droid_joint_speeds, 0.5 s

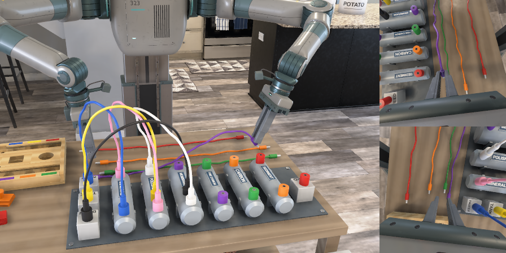R joints 95 47 -114 108 -89 63 -31, 570 -244 85, -1 12 -99, 100 1 0, 26. L joints 88 56 -104 100 -78 61 -51, 597 283 99, 1 -35 -94, -100 -2 0, 13. Torso joints 797. Base. Camera 1650 -177 692, -88 19 -44, 21 98 2

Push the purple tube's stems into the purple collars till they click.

[-0.03, -0.59, -0.25, -0.26, -0.16, 0.44, 0.41, 0.80, 0.00, 0.00, 0.00, 0.00, 0.00, 0.00, 0.00, 1.00, 0.000, 0.000, 0.000, 0.000]
